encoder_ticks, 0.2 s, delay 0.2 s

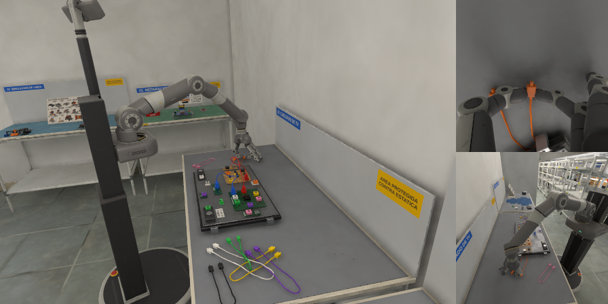R joints -3 66 3 68 -22 51 52, 746 44 16, 4 -6 -100, 58 -81 7, 11, tips 0 -19 157, 30 103 173, 0 15 159, -30 109 170. Torso joints 881. Base. Camera -149 -1444 739, 43 83 -36, 87 -48 -6
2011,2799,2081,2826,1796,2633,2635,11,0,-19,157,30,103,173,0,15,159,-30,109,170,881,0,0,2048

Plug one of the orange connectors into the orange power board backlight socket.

2054,2728,2057,2919,1811,2596,2645,0,0,-14,155,30,102,173,0,6,155,-30,109,170,882,0,0,2048
